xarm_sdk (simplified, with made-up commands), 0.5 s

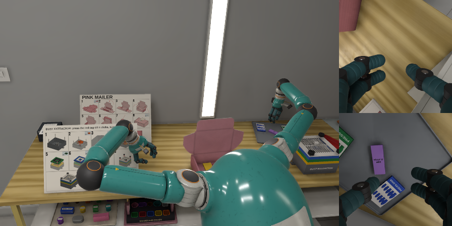R 443 -679 126, 0 1 -100, -20 98 1, 41, tips 0 -30 145, 12 28 147, -12 28 146. L 445 204 150, 4 -50 -87, -7 86 -50, 26, tips 0 22 145, 12 -21 146, -12 -21 146. Base. Camera -471 658 944, 75 -46 -48, -51 -86 3
right.set_servo_cartesian([443.4, -679.2, 126.3, 179.7, -0.1, -168.4])
right.set_gripper_position(274)
right.move_thumb(0.0, -29.6, 145.4)
right.move_index(11.5, 28.3, 146.6)
right.move_middle(-11.5, 27.9, 146.3)
left.set_servo_cartesian([445.4, 204.3, 149.6, -149.9, 0.1, -175.4])
left.set_gripper_position(176)
left.move_thumb(0.0, 22.3, 145.1)
left.move_index(11.5, -21.3, 146.2)
left.move_middle(-11.5, -20.6, 146.3)
base.move(0.0, 0.0, 0.0)

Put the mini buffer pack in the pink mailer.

right.set_servo_cartesian([441.9, -708.9, 104.6, 180.2, 0.0, -168.9])
right.set_gripper_position(273)
right.move_thumb(0.0, -29.4, 145.8)
right.move_index(11.5, 28.1, 146.6)
right.move_middle(-11.5, 27.5, 146.3)
left.move_thumb(0.0, 22.5, 145.1)
left.move_index(11.5, -20.5, 145.5)
base.move(-0.2, 0.3, 0.0)
